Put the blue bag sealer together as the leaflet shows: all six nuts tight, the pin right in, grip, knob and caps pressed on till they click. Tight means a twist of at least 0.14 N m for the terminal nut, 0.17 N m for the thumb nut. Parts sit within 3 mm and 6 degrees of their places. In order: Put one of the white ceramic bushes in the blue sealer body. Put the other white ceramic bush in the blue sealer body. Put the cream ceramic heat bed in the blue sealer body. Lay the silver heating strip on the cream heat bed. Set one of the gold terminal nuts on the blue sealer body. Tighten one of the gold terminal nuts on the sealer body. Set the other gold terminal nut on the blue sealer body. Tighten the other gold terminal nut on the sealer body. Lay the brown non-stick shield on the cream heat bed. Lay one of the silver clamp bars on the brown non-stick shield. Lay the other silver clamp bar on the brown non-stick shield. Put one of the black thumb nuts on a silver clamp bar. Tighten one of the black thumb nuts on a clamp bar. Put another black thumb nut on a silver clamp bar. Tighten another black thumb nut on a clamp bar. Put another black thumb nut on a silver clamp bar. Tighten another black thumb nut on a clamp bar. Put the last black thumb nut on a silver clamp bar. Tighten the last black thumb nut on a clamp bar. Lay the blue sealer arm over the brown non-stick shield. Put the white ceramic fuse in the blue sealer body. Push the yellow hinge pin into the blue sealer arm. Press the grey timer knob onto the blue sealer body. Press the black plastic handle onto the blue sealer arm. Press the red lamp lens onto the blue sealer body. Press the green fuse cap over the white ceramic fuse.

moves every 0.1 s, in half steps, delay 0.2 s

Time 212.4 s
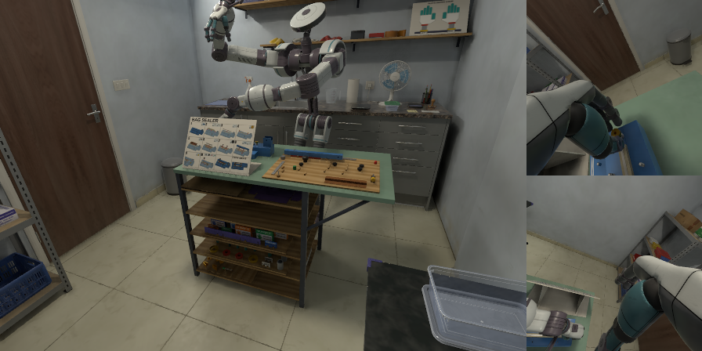C525 R440480680500600500438500422119t521486652i530630654m506630655e421494787 L429624675501600500599499486020t522463654i534422655m509422654e561547636

L497498501497410501500
L500500504497402501500
L500502504496396500500e435536564
L498502504496390498500e420524577
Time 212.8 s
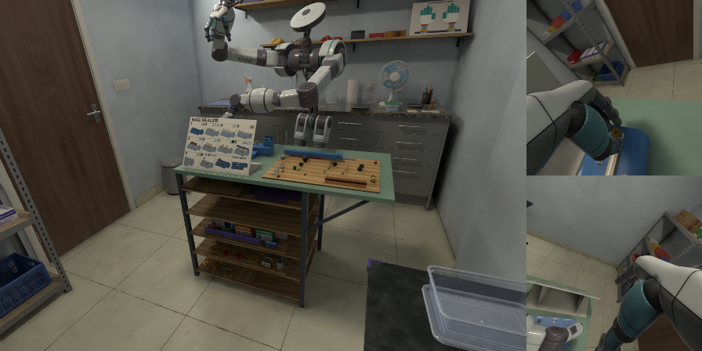C525 R440480680500600500438500422119t521486652i530630654m506630655e421494787 L429624674500600502590499543020t521462653i533422655m509422654e560559642

L498502504496388498500e405496580
L500504504495392497500e402470577
L497500501495404496500e408462573
L498500499497424496500e429468563
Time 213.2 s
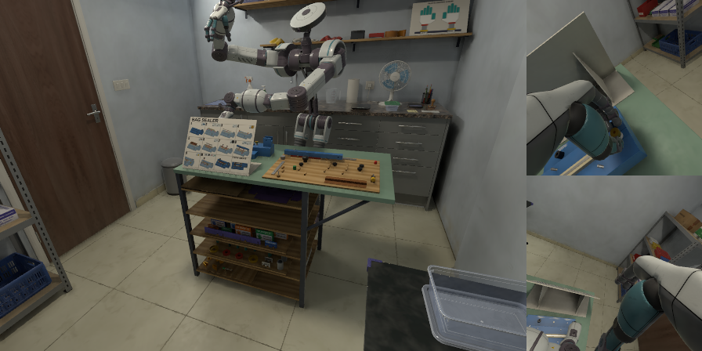C525 R440480680500600500438500422119t521486652i530630654m506630655e421494787 L429624675499600502533498594020t521462653i533422655m509422654e546564656

L501498498497456496500
L501498498
hold
hold
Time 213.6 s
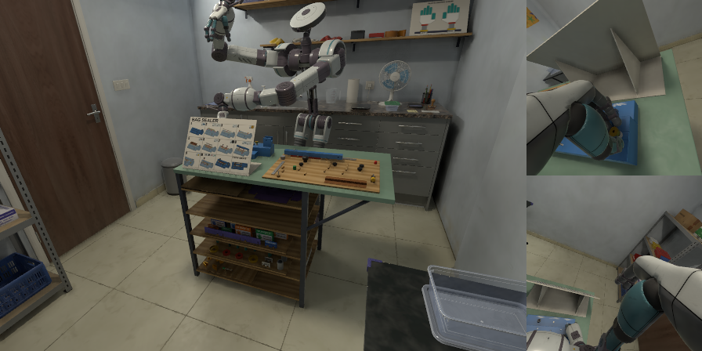C525 R440480680500600500438500422119t521486652i530630654m506630655e421494787 L429624675499600501480499598020t521462653i533422655m509422655e532558667

hold
Lt500499500i500502500m500501500
Lt500495500i500505500m500504500
Lt500495500i500506500m500505500
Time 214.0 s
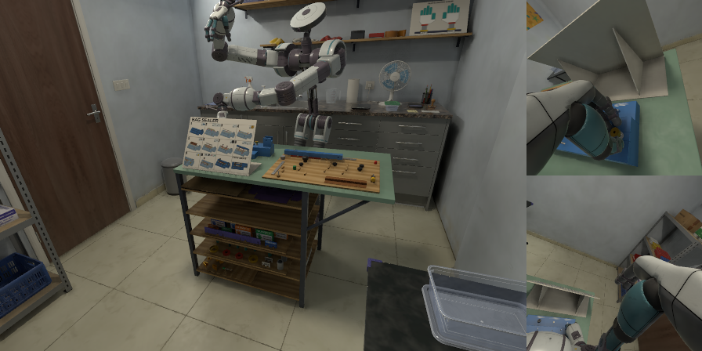C525 R440480680500600500438500422119t521486652i530630654m506630655e421494787 L429624675500600500479500598020t521462653i533422655m509422655e532558668

Lt500495500i500506500m500502500
Lt500499500i500502500
Lt501494498i499503498m499503498
Lt501490497i499504498m499506498
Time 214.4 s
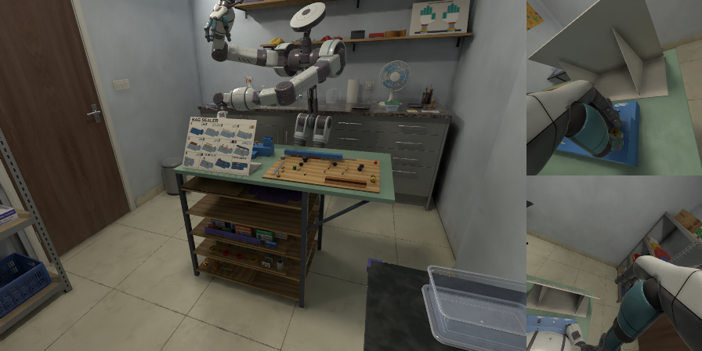C525 R440480680500600500438500422119t521486652i530630654m506630655e421494787 L429624675500600500479500598012t521459654i534427655m509425655e532558668

L500500500500510500500t501490497i499505498
L502498501500524500500
L503498499500544500500e529486454
L503500499500562500500
L503500499502578501500t500490497i499506498m500505498
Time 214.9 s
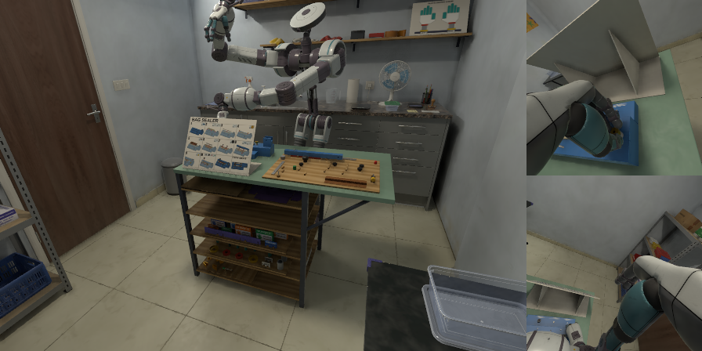C525 R440480680500600500438500422119t521486652i530630654m506630655e421494787 L429625675501600500487500599010t522457653i534427655m509426655e533558666

L503500499502590501500t500488496e566472421
L502500496502598501500t500487496i499507498m500506497
L500500496503602499500e572468426
L500502496504598500500i499506498
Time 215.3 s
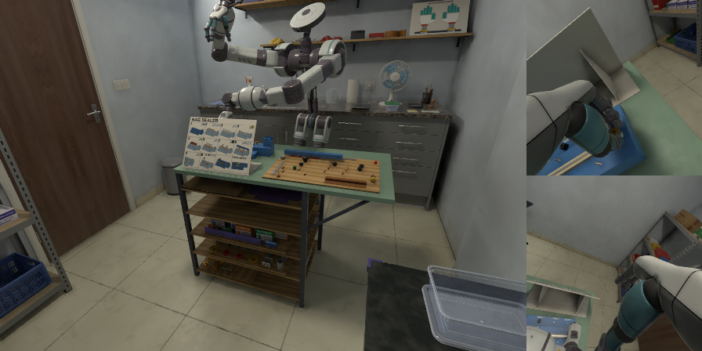C525 R440480680500600500438500422119t521486652i530630654m506630655e421494787 L429625675501600499541501591009t522457653i534428654m509426655e544553652

L500502496504592502500e555470451
L500502496504582502500
L498500495504570502500
L498502495504562500500
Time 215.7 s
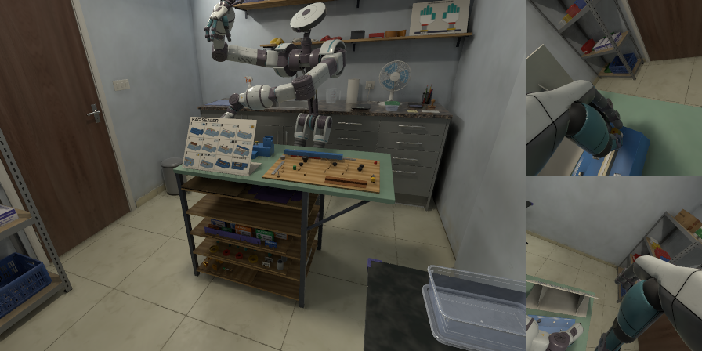C525 R440480680500600500438500422119t521486652i530630654m506630655e421494787 L430625675501600498591500542009t522457653i534429654m509427654e556547639

L498502495504558500500e505474489
L498500495503554499500
L497500496502554501500
L497500496502554501500
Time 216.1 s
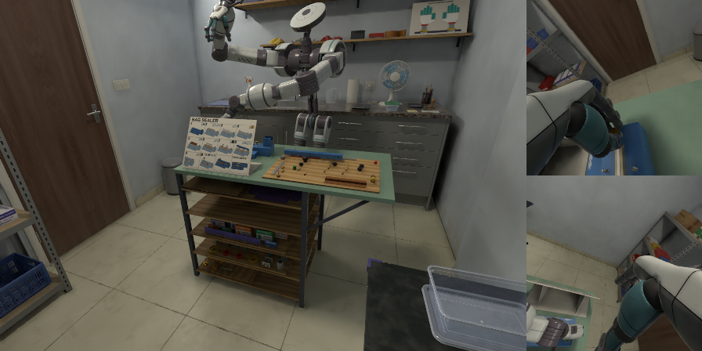C525 R440480680500600500438500422119t521486652i530630654m506630655e421494787 L430625675501600499600499495009t522457653i534429654m509427654e559541636

L499500497503552499500
L498500499503554499500
L498500499503560499500
L498500499503564499500
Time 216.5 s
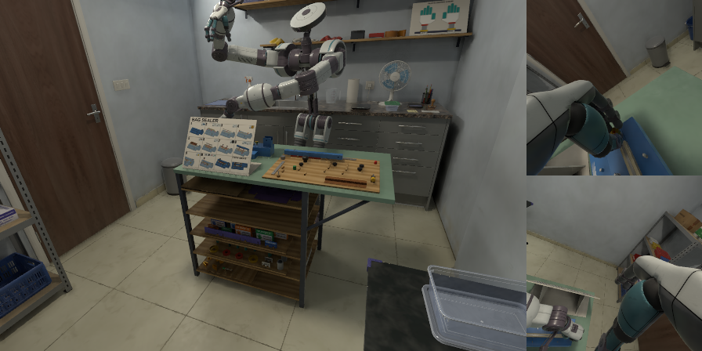C525 R440480680500600500438500422119t521486652i530630654m506630655e421494787 L430624674500600499590499457009t522457653i534429654m509427654e558542637

L498500499501564498500
L498500499501556498500e451510541
L498498499501532498500
hold
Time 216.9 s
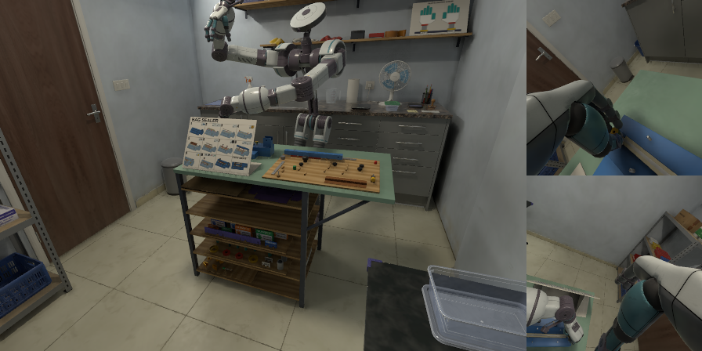C525 R440480680500600500438500422119t521486652i530630654m506630655e421494787 L430624674499600499562500422009t522457653i534429654m509427654e553550643

Lt499486495m500505498
Lt499487496i499505498
Lt499491497i499503499m500503499
Lm500504499
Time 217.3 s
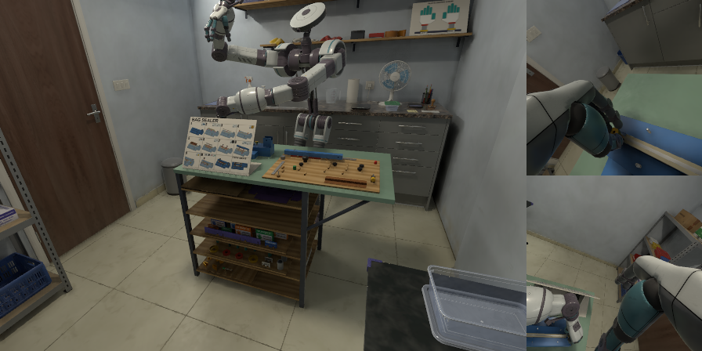C525 R440480680500600500438500422119t521486652i530630654m506630655e421494787 L430624674500600500550500414009t522457653i534429654m509426654e549550646

L497498501i499504499
Lt500489497i499505499m500505498
Lt500487496i499506498m500506497
Lt500486496
hold
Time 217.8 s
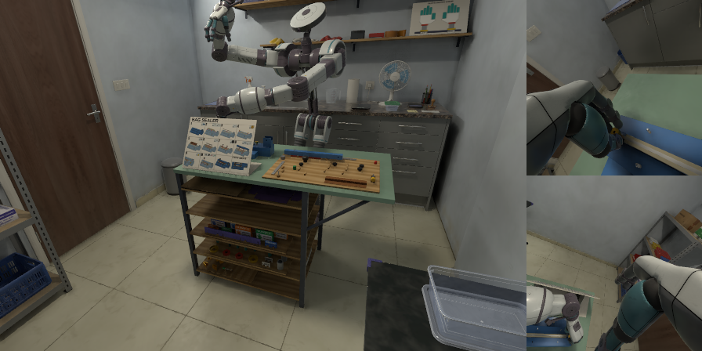C525 R440480680500600500438500422119t521486652i530630654m506630655e421494787 L430624674500600500551500414009t521457653i534428655m509426655e548550646

Lt500488496m499505498
L499496502500488500500t500495498i499502499m500502499
L499496502500472500500t500501500i500499500m501500500
L499496502500454500500m500499500
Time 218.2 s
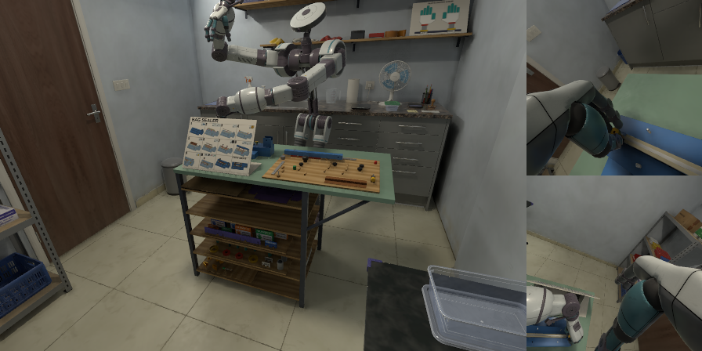C525 R440480680500600500438500422119t521486652i530630654m506630655e421494787 L430624674500600500551500414009t521457653i534429654m509426654e548550646

L499496502499440502500i500499500m500499500e542472460
L499498502501436503500t501500500i500499500m500499500
L501500503501440503500t501501500i500498500m500498500e527456469
L502502501501444503500t501503500i500497500m500497500e520470477
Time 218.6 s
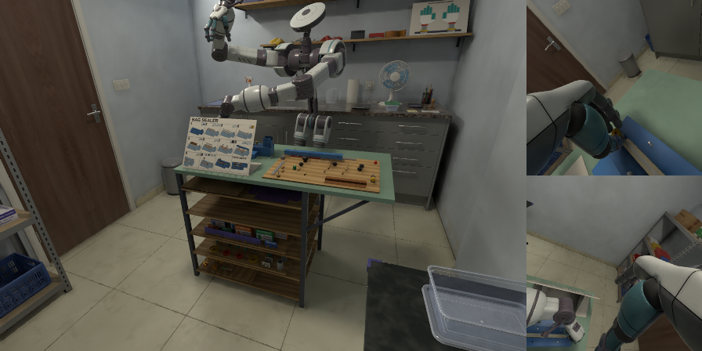C525 R440480680500600500438500422119t521486652i530630654m506630655e421494787 L429623674501600499579499438013t521460653i534427654m509425654e555547641

L499502502501444503500m500498500e521506488
L498502499499442502500t500501500i500498500e521536497
L500502500499440502500i500498500
L500500500497436501500
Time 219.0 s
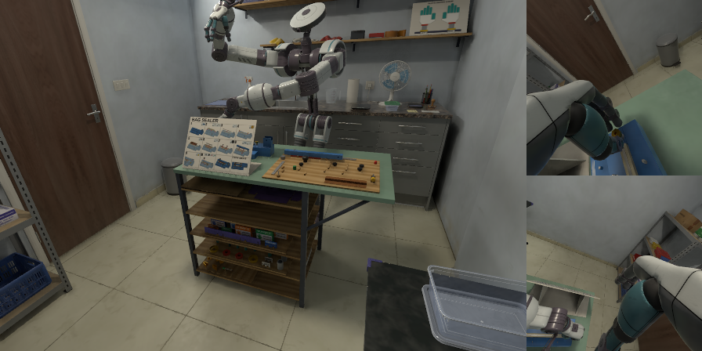C525 R440480680500600500438500422119t521486652i530630654m506630655e421494787 L429624675500600501597500476018t521462653i534424654m510422654e559542636

L500500500498426499500
L499500502497418501500
L501502503497410501500e464534536
L501500503497400501500
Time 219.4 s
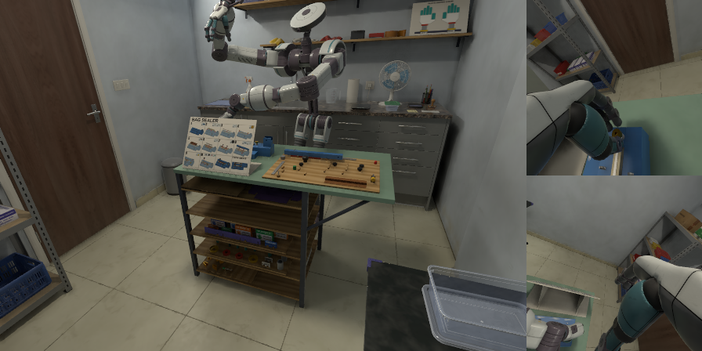C525 R440480680500600500438500422119t521486652i530630654m506630655e421494787 L429623674500600501596499527019t521462653i534423654m510422654e560549637

L500500504496396498500e431530564
L500504504497396496500e420526577
L498502504495396496500e415510583
L499500502495396497500
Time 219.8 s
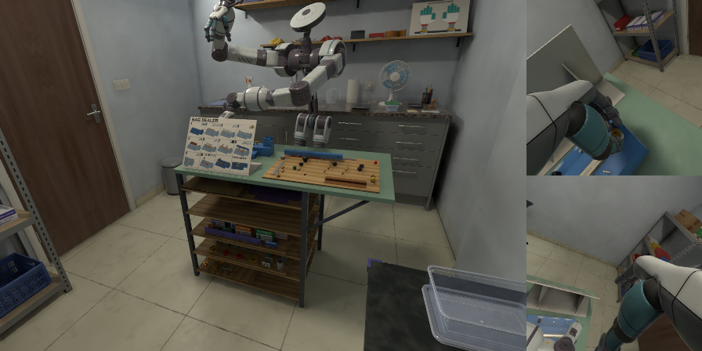C525 R440480680500600500438500422119t521486652i530630654m506630655e421494787 L429624675499600502554499584019t521462653i534423654m510422654e551556647

L501502503495404496500e424506587
L501506503498418495500e430488575
L498498499497446496500
hold
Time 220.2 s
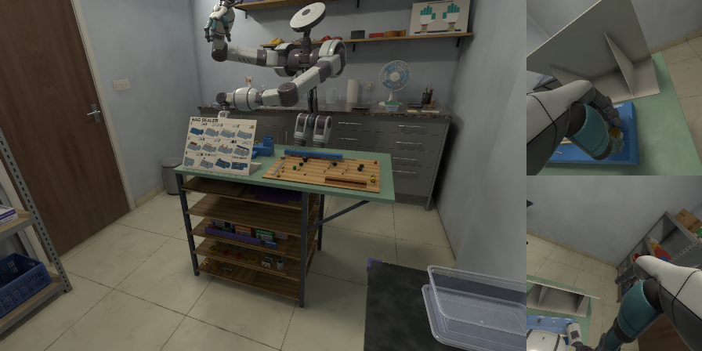C525 R440480680500600500438500422119t521486652i530630654m506630655e421494787 L429624675499600501485499599019t521462653i534423654m510422654e536560664

Lm499500500
L503500499499500497500
hold
Lt500499500m500501500
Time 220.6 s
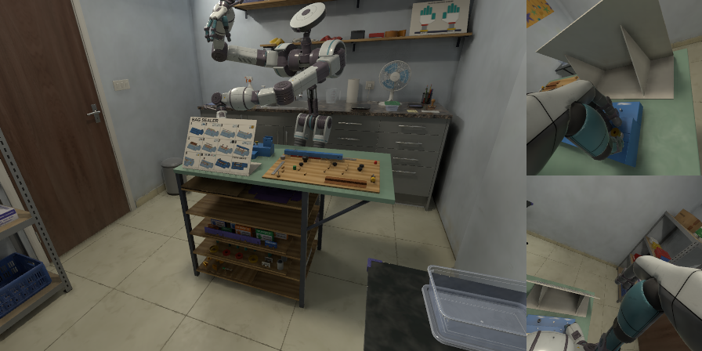C525 R440480680500600500438500422119t521486652i530630654m506630655e421494787 L429624675500600500469500595019t521462653i534423654m509422654e530558670

Lt500496500i500504500m500504500
Lt500495500m500505500
Lt500495500i499505500m500505500
Lt500498500i499505500m501500500
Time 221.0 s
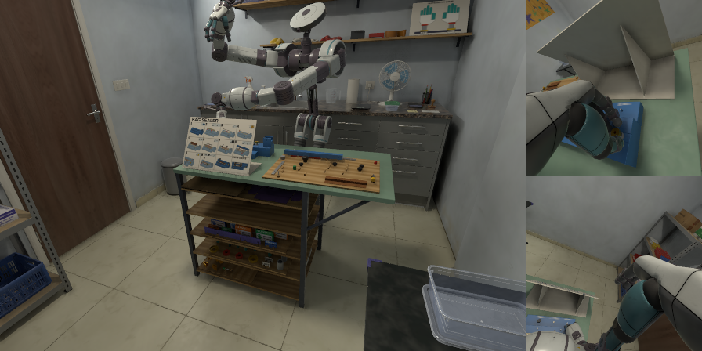C525 R440480680500600500438500422119t521486652i530630654m506630655e421494787 L429624675500600500469500595015t521460653i534425654m509424655e530558670

Lt500500499i500502500
Lt500494498i500501499m500503498
Lt501489497i499503498m499506497
Lm499506498
L502502501500510500500i499504499
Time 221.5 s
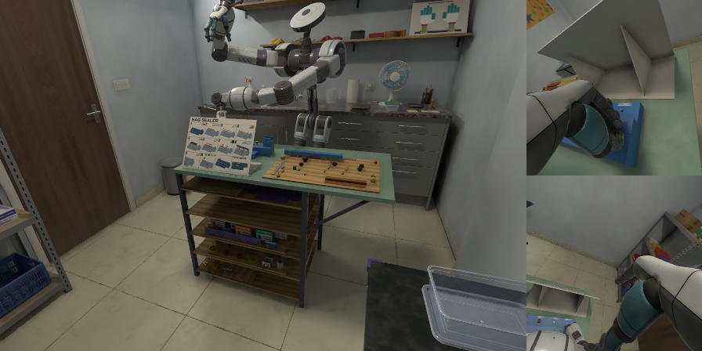C525 R440480680500600500438500422119t521486652i530630654m506630655e421494787 L429624675500600500469500595011t521458653i534427655m510425655e530558670

L502502501500526500500
L502504501500546500500t501490497i499505498m500505498e531486455
L503504499502564501500t500489497i499507498
L503504499502580501500t501488496m500506498
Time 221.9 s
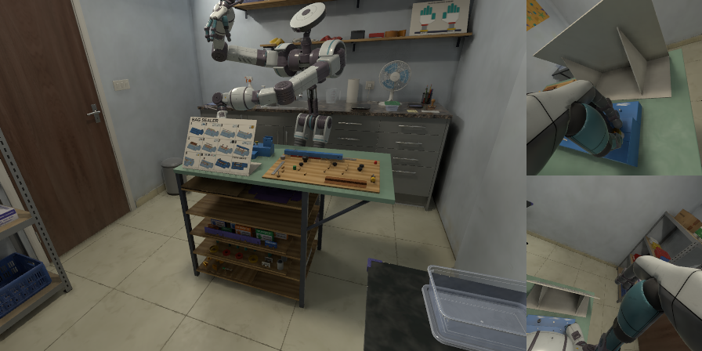C525 R440480680500600500438500422119t521486652i530630654m506630655e421494787 L429624675500600500477500597008t522456653i534427655m509427654e531557668

L501504498502590501500e564474420
L501504498503598499500
L499506497503602499500t500488496e573468424
L499506497502602501500
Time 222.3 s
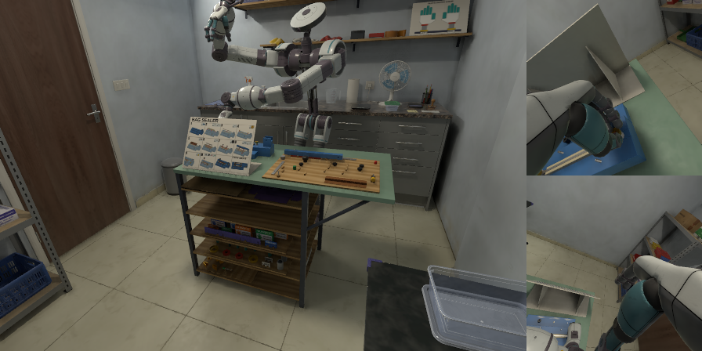C525 R440480680500600500438500422119t521486652i530630654m506630655e421494787 L429624675500600499532501595008t522456653i534428654m509428654e542553654

L499506497504600502500e561472443
L499508497504590500500
L497508496504578500500
L497506496502568501500e518474482
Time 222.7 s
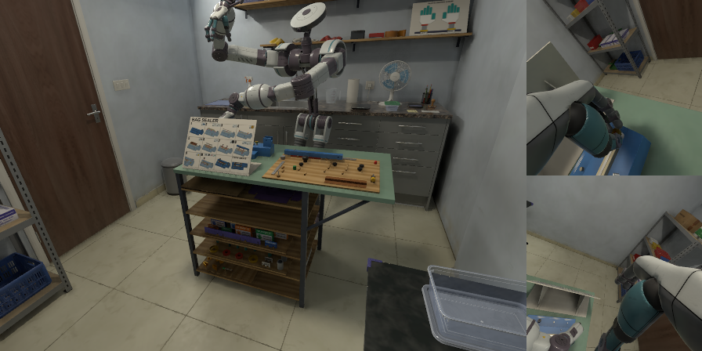C525 R440480680500600500438500422119t521486652i530630654m506630655e421494787 L430624675501600499588500548008t521456653i534428654m509428654e555545640

L499506497502560501500
L498506499502556501500
L498506499504556500500
L498506499503556499500
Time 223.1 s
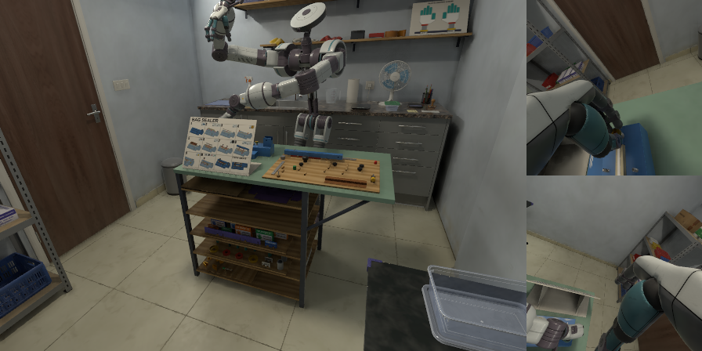C525 R440480680500600500438500422119t521486652i530630654m506630655e421494787 L430624674500600498600500498008t521457653i534428654m509428654e559539636

L498506499503554499500
L499506502503554499500
L499504502503558499500e486566529
L499504502501564498500
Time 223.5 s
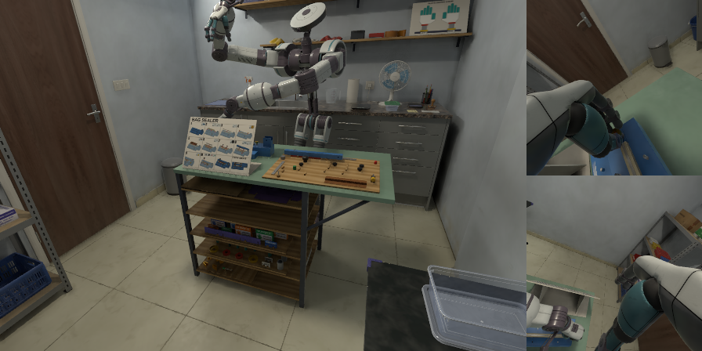C525 R440480680500600500438500422119t521486652i530630654m506630655e421494787 L430624674500600499591500459007t521456653i534429654m509428654e558541636

L500506500501566498500t501490497i499504498m500503498
L500506500501560498500
L499506502501538498500t501495499i499503499m500501499
Lt500497500i499502500m500501500
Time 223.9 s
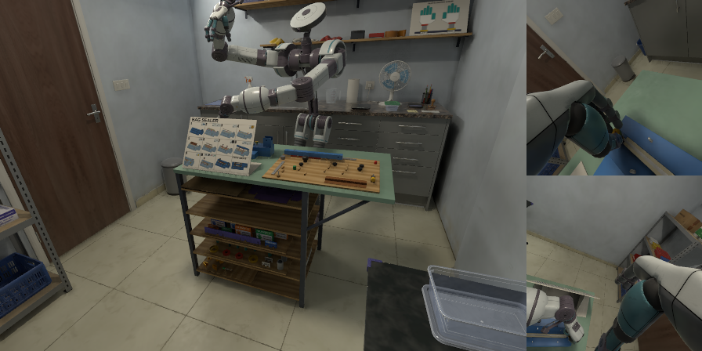C525 R440480680500600500438500422119t521486652i530630654m506630655e421494787 L430623674500600499564500423007t521456652i534428654m509428654e553551643

hold
hold
L499504502500482500500i500502499
L499502502500462500500t500499500i500501500m500501500
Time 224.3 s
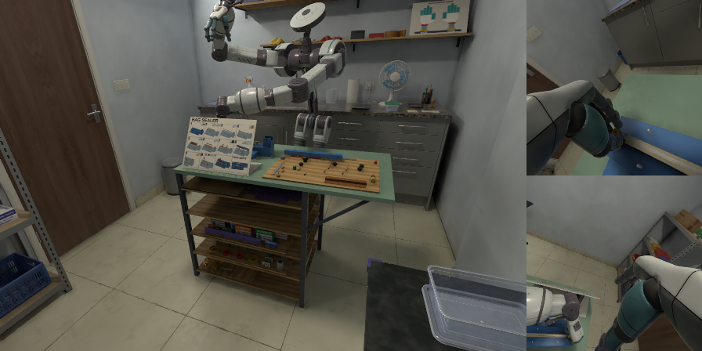C525 R440480680500600500438500422119t521486652i530630654m506630655e421494787 L430623674500600500550500414009t521457653i534428655m509428654e549552647

L501502503500446500500t500501500i500499500m500499500e544484461
L501502503502436501500
L501502503501434503500t501501500i500498500m500499500
L499502502501436503500i500498500m500499500
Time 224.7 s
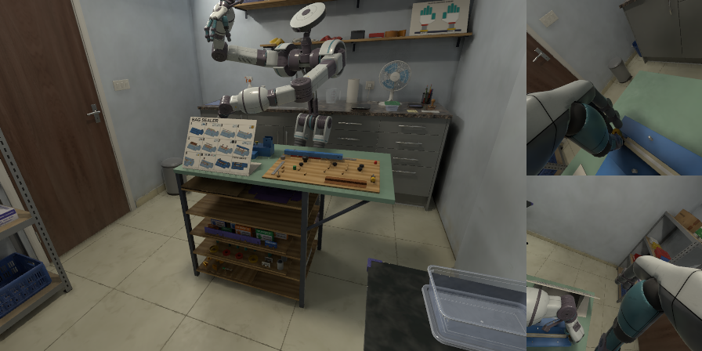C525 R440480680500600500438500422119t521486652i530630654m506630655e421494787 L430623674501600499574499432011t520459654i534427655m509427654e556549640

L499500502501440503500t501503500i500496500m500497500e523496485
L499502502500440500500t501503499m500496499e525536499
L499504502500436500500m500497500e521560508
L496500498499430502500t500501500e514566516
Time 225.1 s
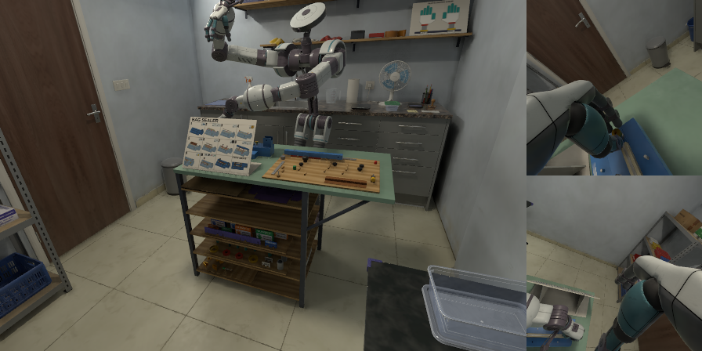C525 R440480680500600500438500422119t521486652i530630654m506630655e421494787 L429623674501600500594499467015t521460654i534425654m509425654e560546637

L498498499498424504500
L499498502496416503500
L499498502497408501500
L500500504497400501500e447534554
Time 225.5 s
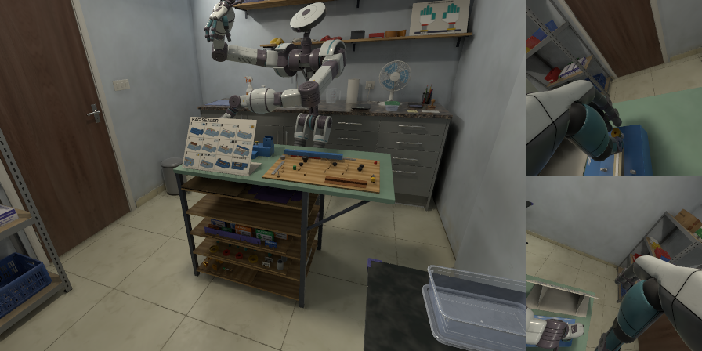C525 R440480680500600500438500422119t521486652i530630654m506630655e421494787 L429624674501600501599499516020t521463653i534423655m509422654e563558639

L500502504496392500500
L497500505496388498500e415516578
L499504506497388496500e402482577
L497500501495396497500e402450568
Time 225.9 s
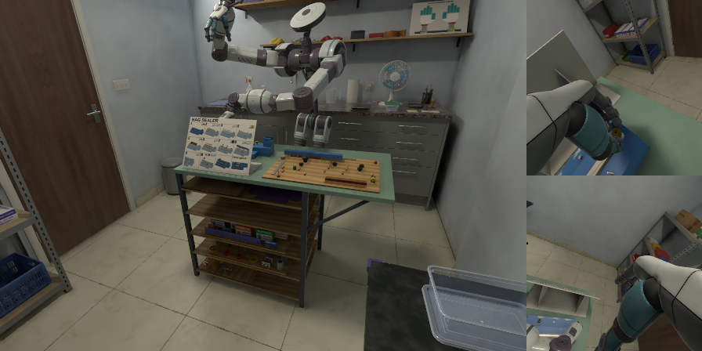C525 R440480680500600500438500422119t521486652i530630654m506630655e421494787 L430624674499600501563499577020t521463653i534423655m509422654e554566650

L496496498495408497500e412448566
L498498499496434498500e437464551
L500498500497468496500
hold
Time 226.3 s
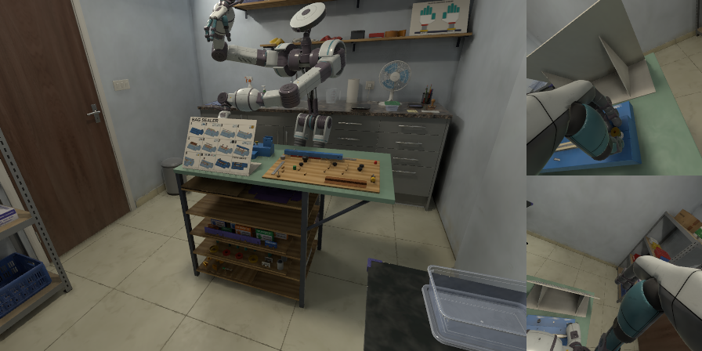C525 R440480680500600500438500422119t521486652i530630654m506630655e421494787 L429624675499600501493499600020t521463653i534423655m509422654e536560664

L500498500498498499500
hold
L499502502500500500500
L500502500t500496500i500503500m500503500
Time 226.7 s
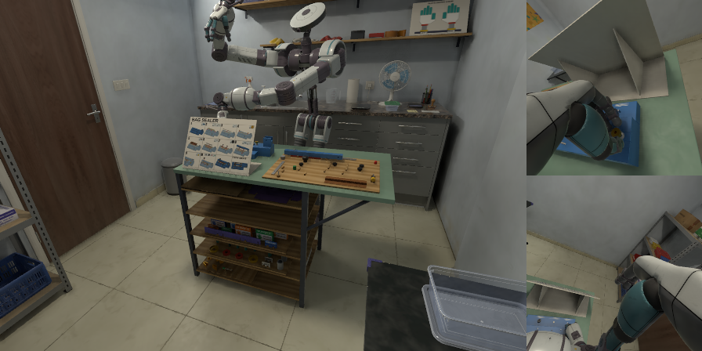C525 R440480680500600500438500422119t521486652i530630654m506630655e421494787 L429624675500600500479500598020t521462653i534423655m509422654e532558668

Lt500494500i500505500m500504500
Li500505500m500505500
Lt500495500i500501500m500505500
Lt500497499i500502499m500501499
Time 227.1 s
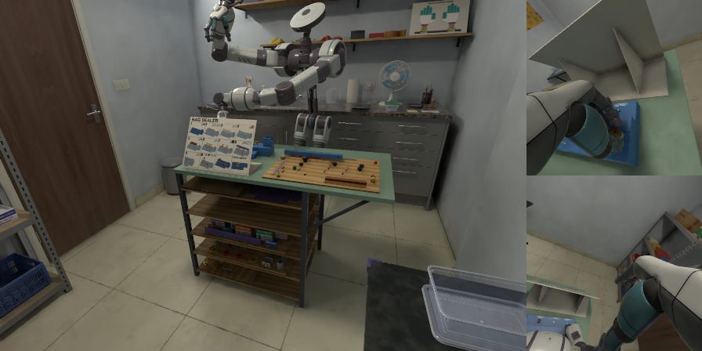C525 R440480680500600500438500422119t521486652i530630654m506630655e421494787 L429624675500600500479500598014t521459653i534425655m509425654e532558668

Lt501492497i499504498m500502498
Lt501490496i499506498m500503498
L500500500i499505499
L500500500500508500500
L500502500500522500500t501492498
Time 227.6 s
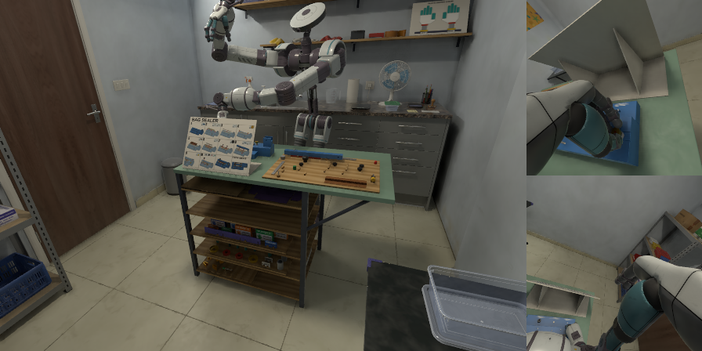C525 R440480680500600500438500422119t521486652i530630654m506630655e421494787 L429624675500600500479500598009t521456653i534427654m509427654e532558668

L500502500500540500500i499506498
L501502498500558500500e539482443
L501504498502574501500t501490498m500504499
L501502498503588499500t501489497i499506498m500504498e564474424
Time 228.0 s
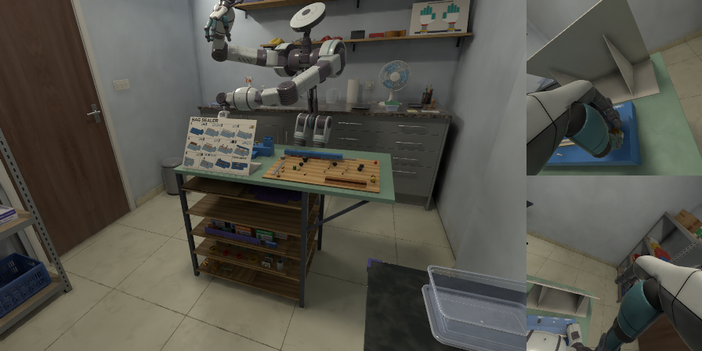C525 R440480680500600500438500422119t521486652i530630654m506630655e421494787 L429624675500600499500501600009t521456653i534427655m509427654e535558664

L501504498503596499500t502487496m500505498
L499504497502600501500i498506498e572470426
L499506497504598502500
L497506496504594500500e557472448
